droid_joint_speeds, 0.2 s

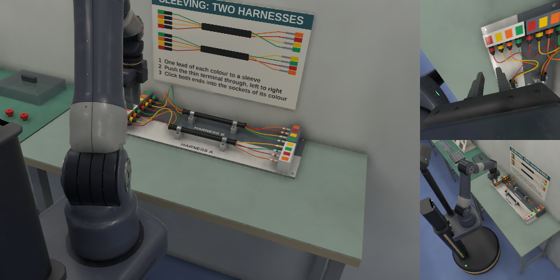R joints -28 32 86 0 62 112, 457 208 126, -1 -1 -100, 99 10 -1, 29. Torso joints 456. Base. Camera -380 -430 691, 76 34 -55, 44 -89 6

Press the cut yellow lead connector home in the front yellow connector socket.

[0.08, 0.40, -0.41, 0.00, 0.00, -0.08, 0.89, 0.000, 0.000, 0.000, 0.00]
